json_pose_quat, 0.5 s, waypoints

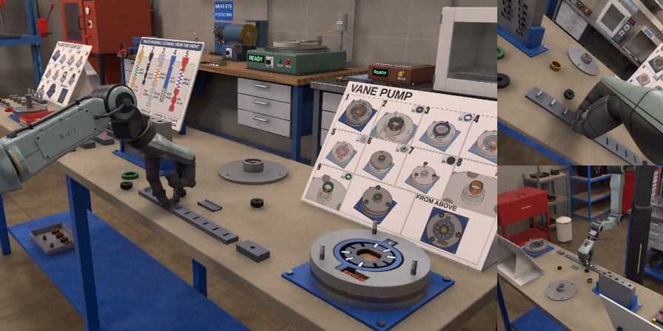R 297 394 27, 0 0 -100, 66 75 0, 3, tips 20 41 149, 21 72 151, 8 52 89, -13 48 79. Base. Camera 622 -575 430, -14 94 -31, 99 15 0
{"arm": {"position": [0.297, 0.394, 0.027], "rotation": [0.001, 0.352, 0.936, 0.002], "gripper": 0.003, "thumb": [0.020, 0.041, 0.149], "index": [0.021, 0.072, 0.151], "middle": [0.008, 0.052, 0.089], "ring": [-0.013, 0.048, 0.079]}, "base": [0.000, 0.000, 0.000]}

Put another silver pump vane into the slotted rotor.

{"arm": {"position": [0.298, 0.392, 0.038], "rotation": [0.001, 0.352, 0.936, 0.001], "gripper": 0.000, "thumb": [0.020, 0.050, 0.146], "index": [0.023, 0.061, 0.148], "middle": [0.008, 0.052, 0.086], "ring": [-0.013, 0.048, 0.076]}}
